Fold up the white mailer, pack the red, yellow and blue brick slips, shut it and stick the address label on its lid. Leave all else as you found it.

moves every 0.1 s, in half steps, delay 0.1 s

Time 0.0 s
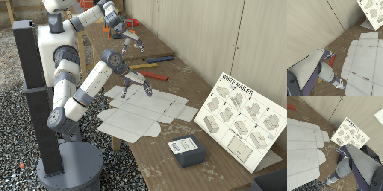C531 R492656518500600500595500533096t515488623i521606624m504606625r487607622l472604602e419663475 L485647619500600500405500467096t515512623i521394624m504394625r487393622l472396602e443600693

hold
R500496500 L500496500
R500486500e500486500 L500486500e500486500
R500474500e500472500 L500472500e500472500
R500460500e500460500 L500460500e500460500
R498450500e504452498 L500450500e498454500
R500446500e506452499 L500446500e498454500
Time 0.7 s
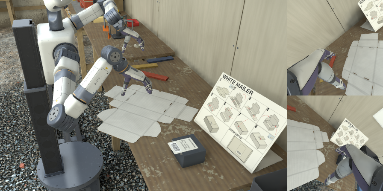C531 R492653518500600500594500533096t515488623i521606624m504606625r487607622l472604602e420659475 L485643619500600500405500467096t515512623i521394624m504394625r487393622l472396602e443596693

R500452500e504454500 L500452500e500456500
R500456500e500456500 L500456500e500456500
R500456500e500456500 L500458500e500456500
R500458500e500458500 L500458500e500456500
R500458500e500458500 L500458500e500456500
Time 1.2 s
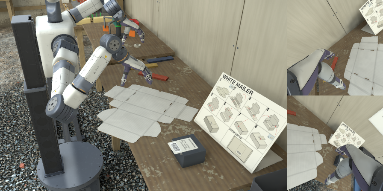C531 R491640518500600500594500533096t515488623i521606624m504606625r487607622l472604602e420647475 L485630619500600500405500467096t515512623i521394624m504394625r487393622l472396602e442585693

R500458500e500456500 L500458500e500456500
R500456500e500456500 L500456500e500456500
R500458500e500456500 L500458500e502458500
R500456500e500456500 L500458500e502458500
R500456500e500456500 L500458500e500456500
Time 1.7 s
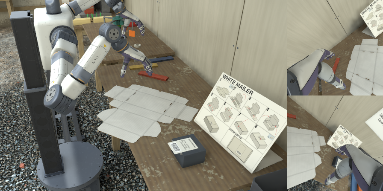C531 R491629518500600500595500533096t515488623i521606624m504606625r487607622l472604602e420636475 L485619619500600500405500467096t515512623i521394624m504394625r487393622l472396602e442574693

R500456500e500456500 L500456500e500456500
R500462500e496458502 L500460500e500458500
R500470500e492464501 L500470500e502462500
L500484500
L500494500
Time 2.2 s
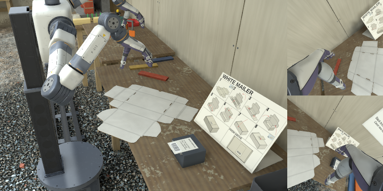C531 R492620518500600500595500533096t515488623i521606624m504606625r487607622l472604602e420626475 L485610619500600500405500467096t515512623i521394624m504394625r487393622l472396602e443563693

L500500500
hold
hold
R500498500
B500499498
B500492487
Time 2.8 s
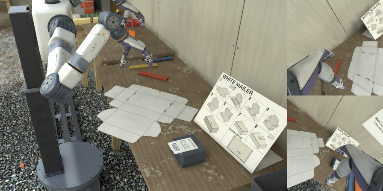C531 R492619518500600500595500533096t515488623i521606624m504606625r487607622l472604602e419625475 L485609619500600500405500467096t515512623i521394624m504394625r487393622l472396602e443563693

B500480469
B500469452
B502462442
B504460438
B504464443
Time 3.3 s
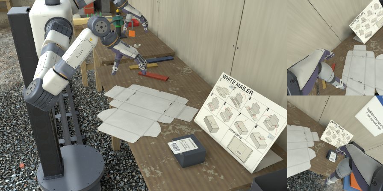C531 R484618493500600500598500520096t515488623i521606624m504606625r487607622l472604602e407625459 L490609594500600500402500480096t515512623i521394624m504394625r487393622l472396602e458563672

B504471454
B504483471
hold
hold
hold
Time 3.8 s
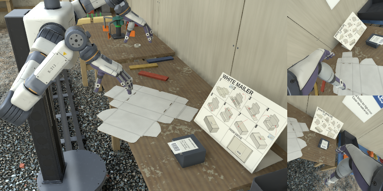C531 R473619465500600501600500506096t515488623i521606624m504606625r487607622l472604602e392626444 L494609564500600501400500494096t515512623i521394624m504394625r487393622l472396602e473562647

hold
hold
hold
hold
hold
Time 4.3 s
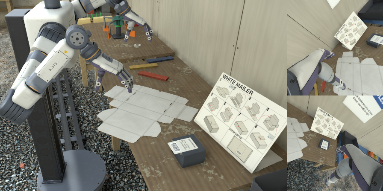C531 R473619467500600500600500506096t515488623i521606624m504606625r487607622l472604602e392625445 L493609566500600500400500494096t515512623i521394624m504394625r487393622l472396602e472562648

hold
hold
hold
hold
L500502500500502502500
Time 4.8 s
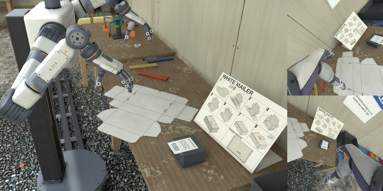C531 R473618467500600500600500506096t515488623i521606624m504606625r487607622l472604602e392625445 L493609566500600500400500494096t515512623i521394624m504394625r487393622l472396602e472562648

L498504502500504504500
L496508502499508506500e507518507
L492514501501514510500e511530511
L492518501500520514500e514542516
L490520503500524518500e514548518
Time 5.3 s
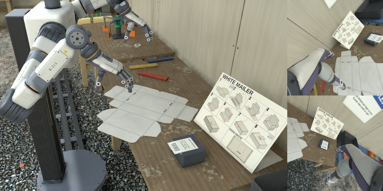C531 R473618467500600500600500506096t515488623i521606624m504606625r487607622l472604602e392625445 L492610566496600500400496499096t515512623i521394624m504394625r487393622l472396602e473566649

L489524505498528520500e516560522
L487526507496532520500e515570526
L489528511493536521500e513578530
L488530513493540521500e508582531
L490534519491542521500e504594533
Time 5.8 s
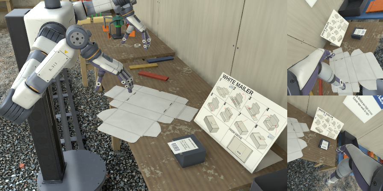C531 R473618467500600500600500506096t515488623i521606624m504606625r487607622l472604602e392625445 L489616567480598501405480524096t515512623i521394624m504394625r487393622l472396602e477581655

L491536523488544519500e498598538
L495538528484546516500e489606541
L496542534480546514500e481612540
L498546538478546512500e473614539
L499552544477544507500e463616540
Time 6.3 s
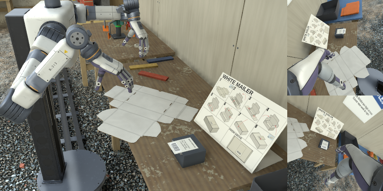C531 R473618467500600500600500506096t515488623i521606624m504606625r487607622l472604602e392625445 L487625573466594501425472560096t515512623i521394624m504394625r487393622l472396602e476605664

L500552548475542503500e455606537
L502558555474540499500e445604538
L501564561474538497500e435602539
L498570564475534493500e427598538
L496572566475532489500e419590537
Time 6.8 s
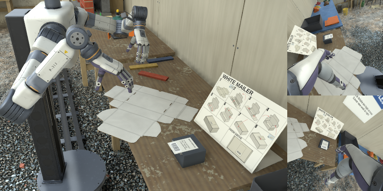C531 R473618467500600500600500506096t515488623i521606624m504606625r487607622l472604602e392625445 L487638585463593494452486587096t515512623i521394624m504394625r487393622l472396602e464632674

L492574568476528485500e413582536
L488576569478526483500e409570534
L486576569482522482500e407560533
L484574571484520480500e408550531
L480572570486518478500e410542530
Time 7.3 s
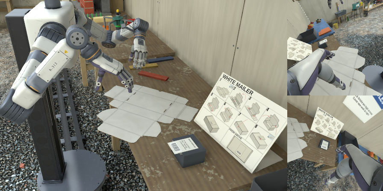C531 R473618467500600500600500506096t515488623i521606624m504606625r487607622l472604602e392625445 L485657602471594483473509596096t515512623i521394624m504394625r487393622l472396602e443651683

L476568568488516478500e410534528
L474564565492514479500e417524524
L473558561494514479500e423516523
L473552557496512481500e429510522
L474544549498512484500e437506519
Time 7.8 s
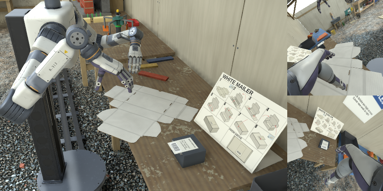C531 R473618467500600500600500506096t515488623i521606624m504606625r487607622l472604602e392625445 L480673618486596477489521597096t515512623i521394624m504394625r487393622l472396602e421659690

L476538546500510484500e444502515
L477534540500508486500e450500512
L480528534499508488500e458498511
L483522526501506490500e469496508
L487516521501504492500
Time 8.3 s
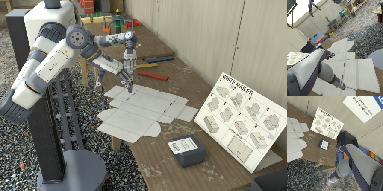C531 R473618467500600500600500506096t515488623i521606624m504606625r487607622l472604602e392625445 L475682629496597476499524597096t515512623i521394624m504394625r487393622l472396602e407660694

L492510513
L497504506500502498500
L500500502
hold
hold
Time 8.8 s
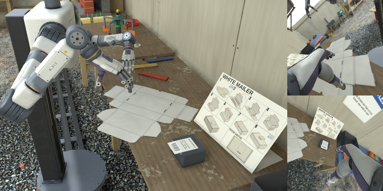C531 R473618467500600500600500506096t515488623i521606624m504606625r487607622l472604602e392625445 L473685632500597476503524597096t515512623i521394624m504394625r487393622l472396602e404659695

hold
R502504500
R508508499502500500500
R514516498504500498500e504514504
R521522496508500499500e507522507
R527530497508502497500e509526509
R532536498510502497500e509526509
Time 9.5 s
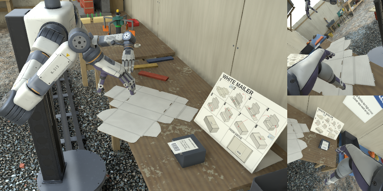C531 R475621467500600503600499506096t515488623i521606624m504606625r487607622l472604602e393628445 L473685632500597477503523597096t515512623i521394624m504394625r487393622l472396602e404659695

R538544502510500497500e513532512
R544550505512498497500e516536514
R551558510512498497500e520538516
R557564515513498495500e524544521
R561570525513496495500e529546524
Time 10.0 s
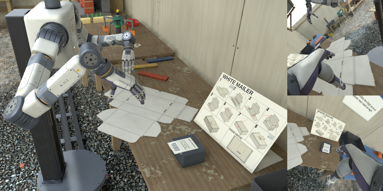C531 R485632468502599512600497506096t515488623i521606624m504606625r487607622l472604602e396635448 L473685632500597477503523597096t515512623i521394624m504394625r487393622l472396602e404659695

R564574534513496495500e533548526
R569578544511494495500e539546529
R572580557509492495500e543546531
R572580569507488495500e548544534
R573578581505486495500e552542536
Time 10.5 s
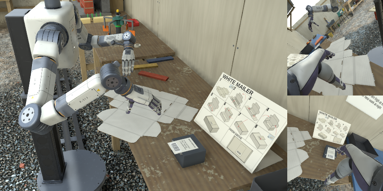C531 R500649476504598521599494510096t515488623i521606624m504606625r487607622l472604602e405646454 L473685632500597477503523597096t515512623i521394624m504394625r487393622l472396602e404659695

R572574591503484492500
R569568601501482492500
R566564609499482490500e558528539
R561558614497480490500e558522539
R555552617495478489500e558518539
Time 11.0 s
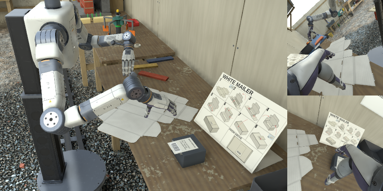C531 R518667497506597525597489523096t515488623i521606624m504606625r487607622l472604602e419655463 L473685632500597477503523597096t515512623i521394624m504394625r487393622l472396602e404659695

R549544617495478489500e560514539
R541538614493478487500e556510537
R533532609491478487500e552506534
R526526600491478487500e547502532
R521522591491480487500e543500529
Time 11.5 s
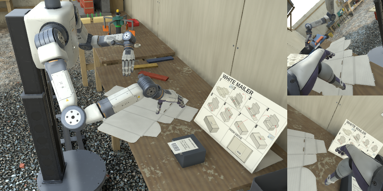C531 R531680528510597521588482543096t515488623i521606624m504606625r487607622l472604602e434658472 L473685632500597477503523597096t515512623i521394624m504394625r487393622l472396602e404659695

R519518581491482487500e539498527
R514516568493484489500e534496522
R510512556493486491500e528496517
R505508543495490493500e520496515
R504504531496492496500e515496510
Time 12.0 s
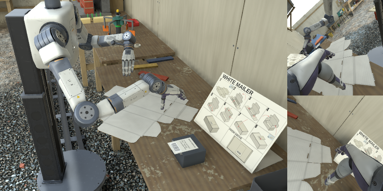C531 R536684546516597516579477557096t515488623i521606624m504606625r487607622l472604602e443657478 L473685632500597477503523597096t515512623i521394624m504394625r487393622l472396602e404659695

R502502516
R501502506
R500502502500500498500
R500500500
hold
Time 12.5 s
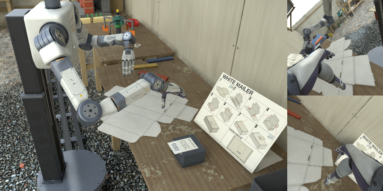C531 R537685551518597515576477561096t515488623i521606624m504606625r487607622l472604602e445657480 L473685632500597477503523597096t515512623i521394624m504394625r487393622l472396602e404659695

hold
R500520500 L500520500
R500544500 L500544500
R500572500 L500570500
R500582500 L500584500
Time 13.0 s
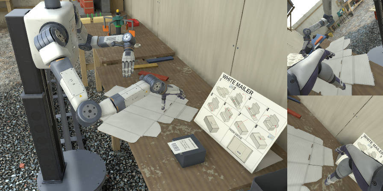C531 R537689551519597515576476561096t515488623i521606624m504606625r487607622l472604602e444658480 L473688632500597476503524597096t515512623i521394624m504394625r487393622l472396602e403660694

R498580500 L500578500
R500562500 L500562500
R500534500 L500534500
hold
L500500500
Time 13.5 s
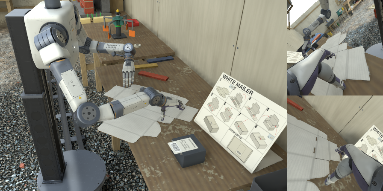C531 R537705550519597515576476561096t515488623i521606624m504606625r487607622l472604602e441661483 L473705632499597476503524597096t515512623i521394624m504394625r487393622l472396602e401664690

hold
R500500500 L500500500
R500508500 L500508500
R498524500 L498524500
R496534500 L496534500
R496532500 L496532500
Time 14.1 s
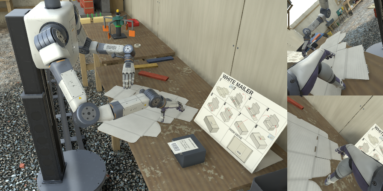C531 R536708550519597515576476561096t515488623i521606624m504606625r487607622l472604602e441662484 L473708632500597476503524597096t515512623i521394624m504394625r487393622l472396602e400664690

R498526500 L498526500
R500522500 L498522500
R500516500 L500516500
R500510500 L500510500
hold
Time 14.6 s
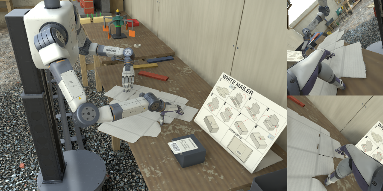C531 R536712551519597515576476560096t515488623i521606624m504606625r487607622l472604602e441663485 L473712632500597477503523597096t515512623i521394624m504394625r487393622l472396602e400665688

hold
R495510507 L503510494498500502500
R488510515500500500500 L506510485
R483510522 L509510477
R485510524t504500501 L507508477t500496502
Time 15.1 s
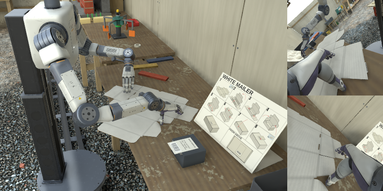C531 R535712552518597514576477561096t511487622i521606624m504606625r487607622l472604602e441663486 L473713630500598479502521598096t516517621i521394624m504394625r487393622l472396602e401666688

R501510528t506501501 L494506483t498492503
R518510534t508502501 L477506489t498490504
R535508546t509505502 L461508491t499489504
R546508558t507508503 L453508490t502489504
R551508564t506511504 L449508486t505490504
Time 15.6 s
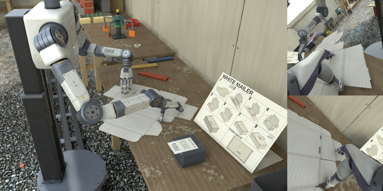C531 R538713560517598514576478561096t515482621i521606624m504606625r487607622l472604602e443665492 L469713627500598478503522598096t510516621i521394624m504394625r487393622l472396602e399666687

R553508567t504511504 L448508480t507490504
R553508565t504512504 L451508470t509490504
R549508558t503513504 L455508458t510490504
R538508535t503513504 L460508443e471516474
R525508509t502512504 L466508431t508490503
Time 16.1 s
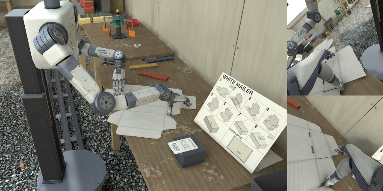C531 R550713573517598514576478561096t517484622i521606624m504606625r487607622l472604602e455662507 L459713622500598479503521598096t512513622i521394624m504394625r487393622l472396602e390665688

R515508496t501512503 L470508434t507489503
R508510497t499510503 L474508449
Rt498508502 L483508470t505487504
Rt497506502
Rt496506502 Lt504487504
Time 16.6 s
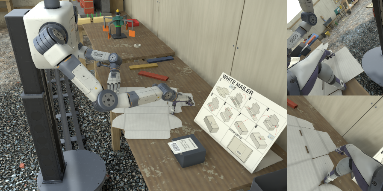C531 R553712574517597514576478561096t519491624i521606624m504606625r487607622l472604602e458661510 L452713610500598479503521598096t517514623i521394624m504394625r487393622l472396602e387668683

Rt495505501 Lt503488503
Rt495505501
R504502496t495505501 L496500498t502489503
R511490495t495505501 L492486501t501491503
R503476494t495504501 L507474507496494502500
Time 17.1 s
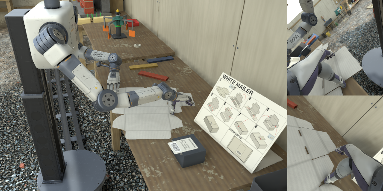C531 R553712574517598514576478561096t516492624i521606624m504606625r487607622l472604602e458661510 L452712610500598478503522598096t518505625i521394624m504394625r487393622l472396602e386668683

R480462498502496498500t499498500 L537464512496482500500t499502499
R450468498500494498500t501495499 L573468517498468500500t497509498
R426482499500490500500t502495499 L606482521500456500500t497510497e531520475
R411496500500488500500t502496499 L628494523500448500500e541526463
R409500501500488500500 L636500524500444500500e545528457
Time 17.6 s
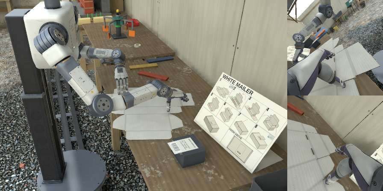C531 R543706574518597515573477564096t514489623i521606624m504606625r487607622l472604602e453663503 L467706613505597477480523595096t516510624i521394624m504394625r487393622l472396602e389669683

R407502501500488500500 L636500526500442500500e552526456
R407502501502488502500 L636500526500442498500e556524452
R407502499502488502500 L636500526500444498500e561522447
R407500499500490500500 L636500524502444498500e566518439
R407502501500490500500 L638500524502442498500e572516434
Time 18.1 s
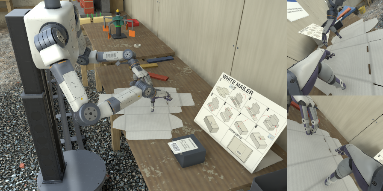C531 R521706574516597517566476571096t515488623i521606624m504606625r487607622l472604602e440667492 L501706619514597481439524575096t515512623i521394624m504394625r487393622l472396602e402675671

R407500501500488502500 L636500524502442498500e577510431
R407502499500488502500 L636500524500442498500e582502435
R409500501500488500500 L636500524500444498500e590486452
R407502501500488500500 L636500524502444498500e598472471
R407500501500488502500 L638500524502442500500e607458484
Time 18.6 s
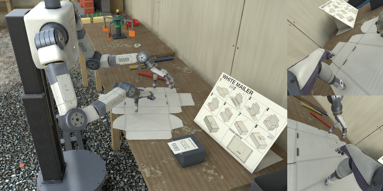C531 R500706575515597518560476576096t515488623i521606624m504606625r487607622l472604602e426669484 L531706625520597489412523542096t515512623i521394624m504394625r487393622l472396602e422676656

R407502501500488502500 L638500524502442498500e615444485
R407502501500488500500 L640500525502442498500e622430474
R417502500500490500500 L626498523502448498500e614426453
R432500500500492500500 L604498520502458498500e598430441
R454500499500494502500 L569498512502472498500
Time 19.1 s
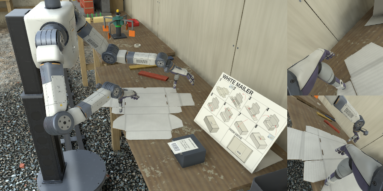C531 R476706575513597519552477582096t515488623i521606624m504606625r487607622l472604602e414668477 L567706631523597500403522494096t515512623i521394624m504394625r487393622l472396602e449662650

R478500499 L534500506502486498500
R494500501
hold
hold
R503516492 L496516502
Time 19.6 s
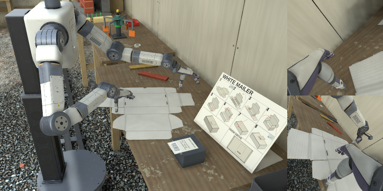C531 R471706575512597520551477583096t515488623i521606624m504606625r487607622l472604602e411667475 L573706632523597503404523486096t515512623i521394624m504394625r487393622l472396602e458655643

R506530487 L494530501
R504534486 L492536501
R503528492 L496528500
R500524498 L498524500
R500522500 L500520500
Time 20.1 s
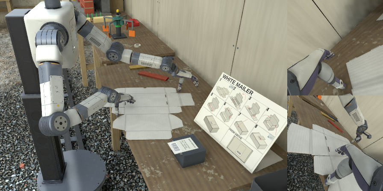C531 R472712573512597520551477583096t515488623i521606624m504606625r487607622l472604602e410666474 L573712632523597503404524486096t515512623i521394624m504394625r487393622l472396602e457656642

R500516500
hold
hold
Rt502501501
hold
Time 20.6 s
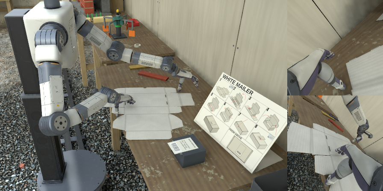C531 R472713573512598519551478583096t514487623i521606624m504606625r487607622l472604602e411667475 L573712632523597503404523486096t515513623i521394624m504394625r487393622l472396602e459654642

R506512501t502501501 L495518495
R516510504504500498500t503501501 L489516489
R523506507 L484512482
R525504507t501504501 L480510480t504502500
R524502501t498507502 L477510487t505503499
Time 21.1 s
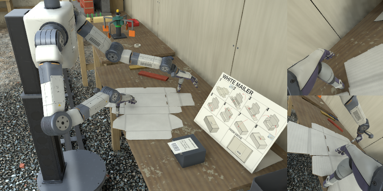C531 R474713574511598519551478583096t519481621i521606624m504606625r487607622l472604602e412667476 L571712630522597503404523486096t512510623i521394624m504394625r487393622l472396602e457656642

R520502488t495511504 L471510503t505503499
R519502478t492513505 L461510522t504503499
R522502468t490514505 L449510536t502504498
R528504465t489513504 L440510545t500504498
R532504468t486512504 L438510549t500503499e434534563
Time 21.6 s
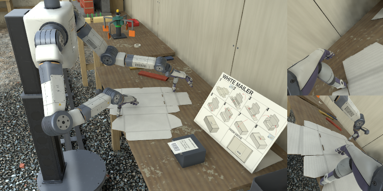C531 R477713570511597520552478582096t530485622i521606624m504606625r487607622l472604602e414665473 L562712633523597503404523486096t519511623i521394624m504394625r487393622l472396602e448664646

R536504472t482511503 L438510549t499501500e436528565
R539502476t477511503 L438510549t497499500e435524559
R545502479t473513504 L436510545t498498500e434522549
R549502482t472515504 L434510545t497498500
R552500486t468519505 L435510541t497499500
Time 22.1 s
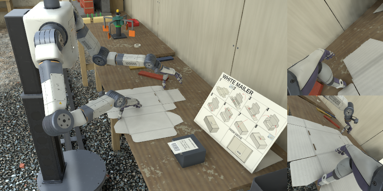C531 R481713564509598520553478582096t536480619i521606624m504606625r487607622l472604602e417661469 L546712645523597503404524486096t519508623i521394624m504394625r487393622l472396602e433671659

R546506489t473519503 L437510541t499501500
R539508493t482513500 L431510538t497501500
R539508495t487510500 L427510536t501503499
R540506499t492507499 L426510531t499504499
R542504501t502502501 L426510531t501504499
